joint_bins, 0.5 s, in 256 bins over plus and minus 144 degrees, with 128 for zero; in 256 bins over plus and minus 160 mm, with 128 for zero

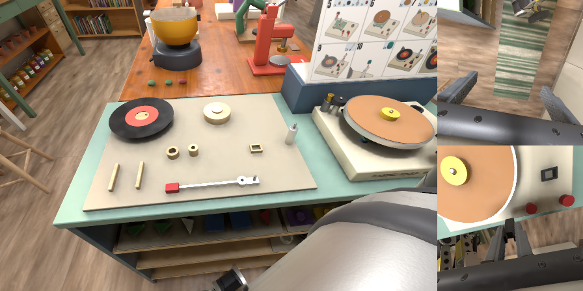R joints 82 140 -78 113 -81 94 1, 86 -571 119, 1 1 -100, -46 -89 -1, 17. L joints 132 85 -101 124 112 -113 104, 290 349 211, 0 -1 -100, -87 50 0, 110. Torso joints 317. Base. Head -32 48. Camera 107 -42 389, 57 -35 -74, -53 -85 0

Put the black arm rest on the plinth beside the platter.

126 118 129 105 126 129 115 0 128 128 128 128 128 128 128 255 128 128 128 128 128 128
